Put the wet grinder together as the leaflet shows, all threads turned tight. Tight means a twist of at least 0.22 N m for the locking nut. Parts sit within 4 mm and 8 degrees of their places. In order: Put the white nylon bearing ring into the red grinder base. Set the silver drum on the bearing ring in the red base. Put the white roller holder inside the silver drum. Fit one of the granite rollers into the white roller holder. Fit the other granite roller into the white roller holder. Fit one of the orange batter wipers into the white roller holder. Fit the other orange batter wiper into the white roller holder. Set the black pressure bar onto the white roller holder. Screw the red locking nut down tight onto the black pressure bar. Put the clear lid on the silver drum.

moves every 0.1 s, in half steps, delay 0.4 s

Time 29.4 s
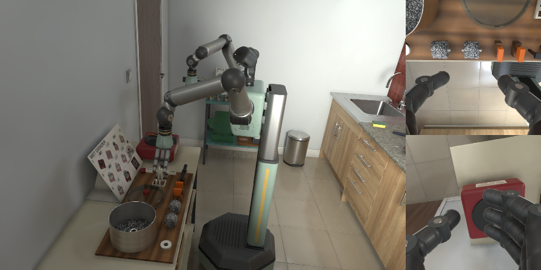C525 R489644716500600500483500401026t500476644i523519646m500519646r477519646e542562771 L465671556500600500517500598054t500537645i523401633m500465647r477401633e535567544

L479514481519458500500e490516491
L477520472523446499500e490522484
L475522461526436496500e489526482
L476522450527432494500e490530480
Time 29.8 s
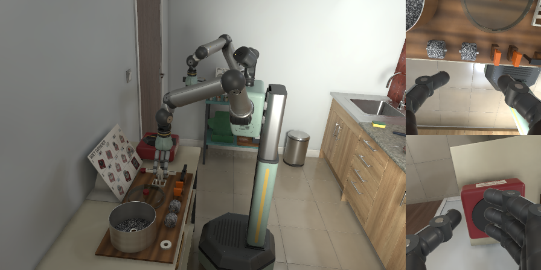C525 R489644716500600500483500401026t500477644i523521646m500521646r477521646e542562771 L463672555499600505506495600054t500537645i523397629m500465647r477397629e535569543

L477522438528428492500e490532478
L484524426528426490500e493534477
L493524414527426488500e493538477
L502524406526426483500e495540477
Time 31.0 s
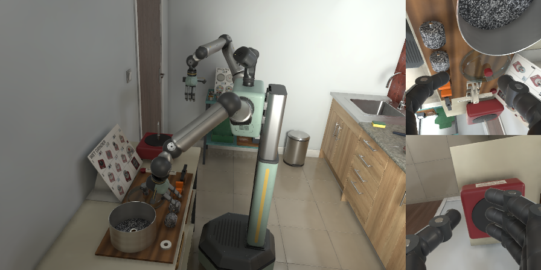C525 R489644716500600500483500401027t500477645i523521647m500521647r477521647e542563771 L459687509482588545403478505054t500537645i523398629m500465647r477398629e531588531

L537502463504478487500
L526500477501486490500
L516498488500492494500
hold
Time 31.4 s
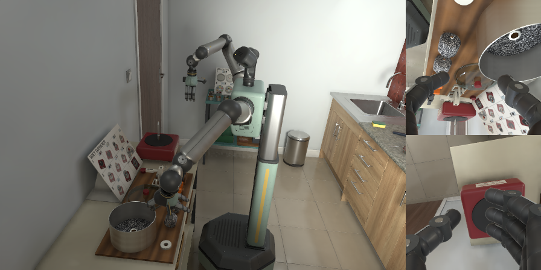C525 R489644716500600500483500401027t500477645i523521647m500521647r477521647e542563771 L469690494482587546404493474054t500537645i523398629m500465647r477398629e532594528

hold
L501502503
L501524503
L501554503
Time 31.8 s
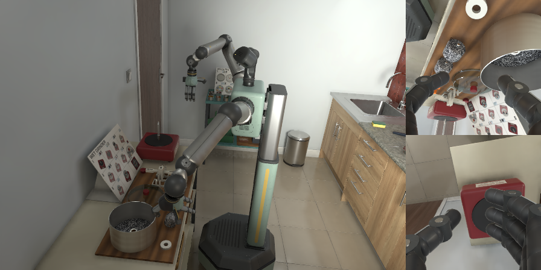C525 R489644716500600500483500401027t500477645i523521647m500521647r477521647e542563771 L474690489483588545406500465054t500537645i523398629m500465647r477398629e532597527

L501584503
L499602502501502503500
L499592502
L501576503
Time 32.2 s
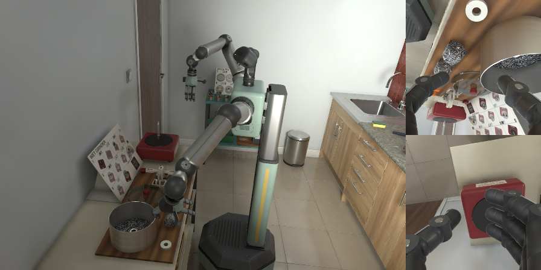C525 R489644716500600500483500401027t500477645i523521647m500521647r477521647e542562771 L474694489483588545406500465054t500537645i523398629m500465647r477398629e532598526

L501562504
L501556504
L501548503
L504532501
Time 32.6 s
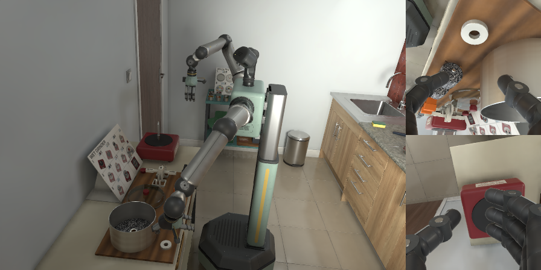C525 R489644716500600500483500401027t500477645i523521647m500521647r477521647e542562771 L473714489483587546406500466054t500537645i523398629m500465647r477398629e529612524

L504512501
hold
hold
hold
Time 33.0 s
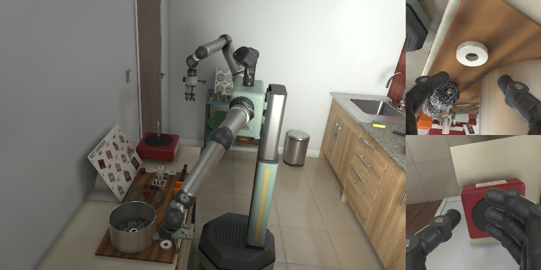C525 R489644716500600500483500401027t500477645i523521647m500521647r477521647e542563771 L473726489483587546406500466054t500537645i523398629m500465647r477398629e526623524

hold
L502520513
L504540522
L507532519
hold
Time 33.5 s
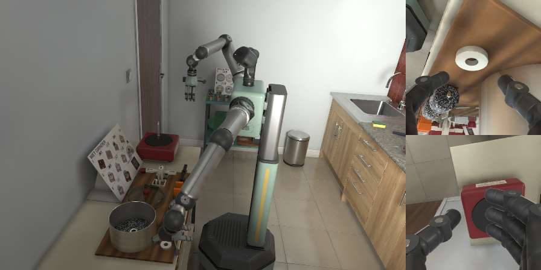C525 R489644716500600500483500401027t500477645i523521647m500521647r477521647e542563771 L473727489483587546406499466054t500537645i523398629m500465647r477398629e526625524

hold
hold
hold
hold
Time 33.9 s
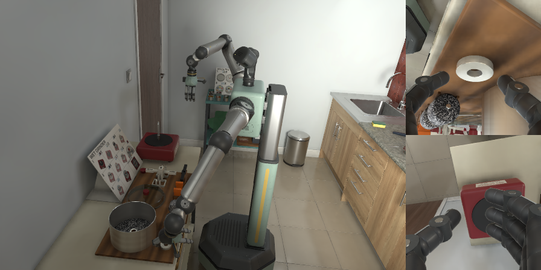C525 R489644716500600500483500401027t500477645i523521647m500521647r477521647e542563771 L473733492483587546406499466054t500537645i523398629m500465647r477398629e526627524

R501500503
R501504503
R504510501e497510497 Le500502500
R504514501e499516497 L503494503e500502500
R504516501e499520497 Le500502500
R501518503e499520497 Le502502501
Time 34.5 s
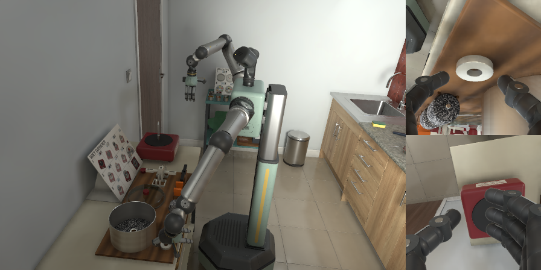C525 R489644716500600500483500401027t500477645i523521647m500521647r477521647e542563771 L473733492483587546406499466054t500537645i523398629m500465647r477398629e526627524

R503520503e499520497 Le504504499
R504520501e497520497 L504496501e503504499
R504518501e497518497 Le502504501
R501514503e497516497
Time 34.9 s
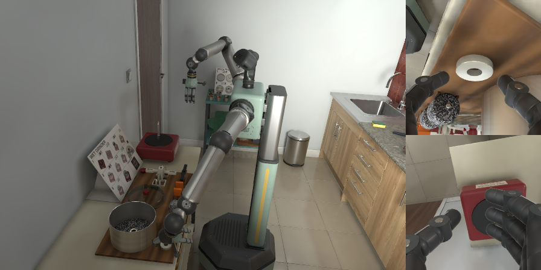C525 R489647716500600500483500401027t500477645i523521647m500521647r477521647e542566771 L473733492483587546406499466054t500537645i523398629m500465647r477398629e526627524

R501508503e497510497
R504504501
hold
hold
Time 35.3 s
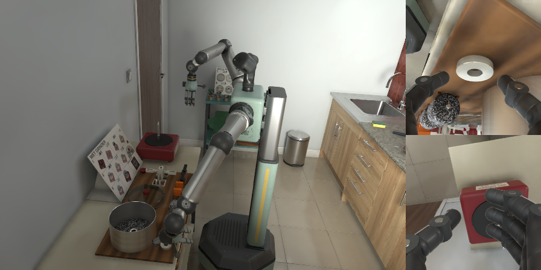C525 R489652716500600500483500401027t500477645i523521647m500521647r477521647e542570771 L473733492483587546406499466054t500537645i523398629m500465647r477398629e527628523

R501500503 L503500503m500501500
L501506504t500496500m500504500
L498514506t500495500m500505500
L500518508t500495500m500505500
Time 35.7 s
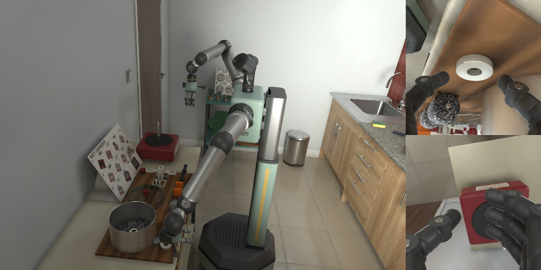C525 R489653716500600500483500401027t500477645i523521647m500521647r477521647e542571771 L473733492483587546406499466054t500537645i523398629m500465647r477398629e527628523

L499514510t500495500m500505500
L501506509t500494500m500505500
Lt500499500m500502500
Lt500496499i500502502m500507499r500502502
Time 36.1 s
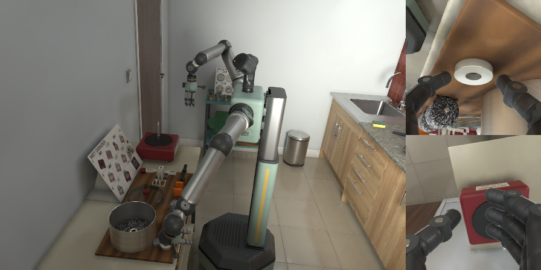C525 R489653716500600500483500401027t500477645i523521647m500521647r477521647e542571771 L472736493483587546406499466048t500534645i523398629m500468647r477398629e526630524

Lt500494499i500506505m500509498r500506505
L503500505
Lt500494499i500506505m500509498r500506505
L505498506t500494499i500506505r500506505
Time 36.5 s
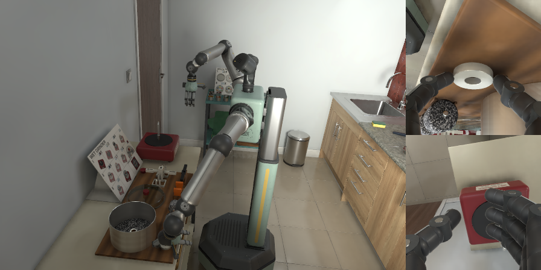C525 R489653716500600500483500401027t500477645i523521647m500521647r477521647e542571771 L472737493482587546406499466044t500532645i523398629m500471647r477398629e526631524

L505496506i500506505r500506505
L505490504
L505484504
L503472503
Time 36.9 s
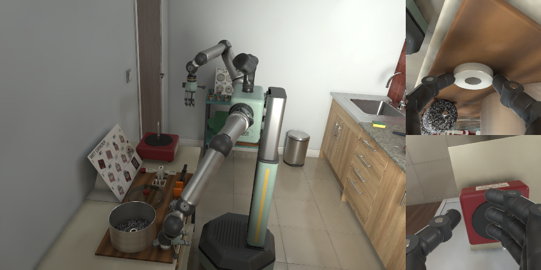C525 R489653716500600500483500401027t500477645i523521647m500521647r477521647e542571771 L472737493482587546406499466042t500531645i523403634m500472646r477403634e526631524

L503468503
L503476503
hold
hold
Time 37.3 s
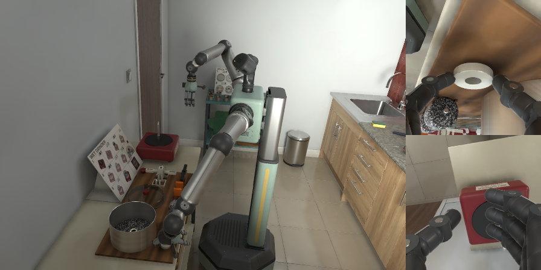C525 R489653716500600500483500401027t500477645i523521647m500521647r477521647e542571771 L472735494483587546406499466041t500531645i523409638m500472646r477409638e526629524

hold
hold
hold
Li500499499m500507499r500499499e505506497
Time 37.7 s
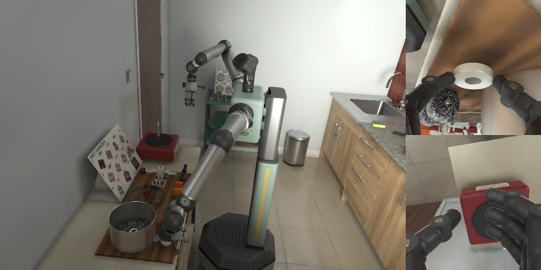C525 R489653716500600500483500401027t500477645i523521647m500521647r477521647e542571771 L472732494483587546406499466041t500531645i523409639m500472646r477409639e527626524

hold
Le503512497
Lt500495499i500497498r500497498
Le498514499
L504484501
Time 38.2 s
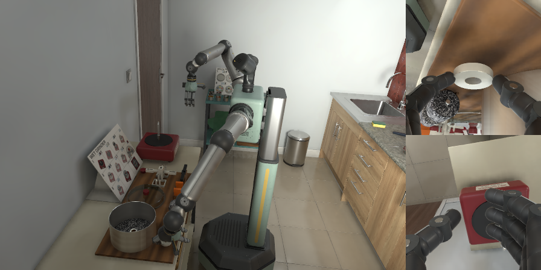C525 R489653716500600500483500401027t500477645i523521647m500521647r477521647e542572771 L472732494483587546406499466041t500531645i523409639m500472646r477409639e527626524

L503462503
L503434503
L503412503e508456502
L501404509e509450505
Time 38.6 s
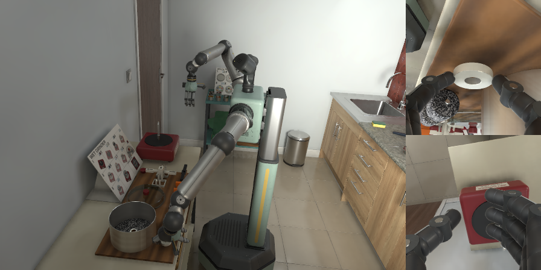C525 R489653716500600500483500401027t500477645i523521647m500521647r477521647e542572771 L472732494483587546406499466041t500531645i523409639m500472647r477409639e528628523

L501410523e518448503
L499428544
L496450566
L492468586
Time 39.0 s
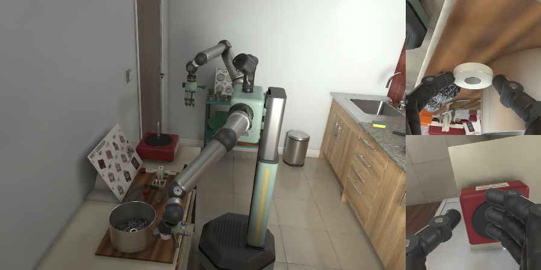C525 R489653716500600500483500401027t500477645i523521647m500521647r477521647e542572771 L472720493482587546406499466041t500531645i523407638m500472647r477407638e530622523

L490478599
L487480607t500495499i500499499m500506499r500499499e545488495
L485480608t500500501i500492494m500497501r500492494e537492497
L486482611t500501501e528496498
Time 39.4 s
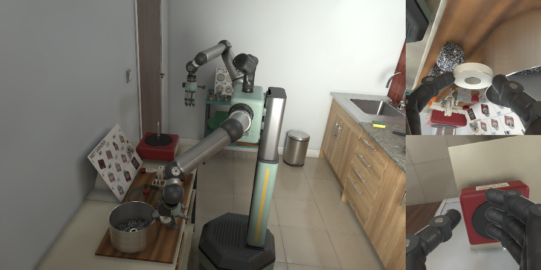C525 R489653716500600500483500401027t500477645i523521647m500521647r477521647e542572771 L471705502483587546406499466041t500531645i523407637m500472647r477407637e536612524

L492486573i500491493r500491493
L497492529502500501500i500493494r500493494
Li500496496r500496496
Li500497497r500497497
